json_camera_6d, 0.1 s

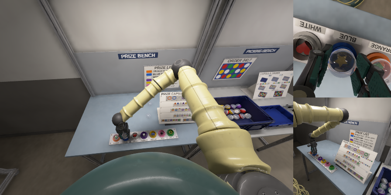R -174 302 787, 0 70 71, -100 7 -6, 46. Base. Camera 825, 0 -70 -71
{"arm": {"position": [-0.174, 0.302, 0.787], "rotation": [0.094, 0.710, -0.698, -0.996, 0.071, -0.063], "gripper": 0.046}, "base": [0.000, 0.000, 0.000]}

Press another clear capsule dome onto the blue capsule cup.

{"arm": {"position": [-0.174, 0.303, 0.788], "rotation": [0.007, 0.713, -0.701, -1.000, 0.008, -0.002], "gripper": 0.036}, "base": [0.000, 0.000, 0.000]}
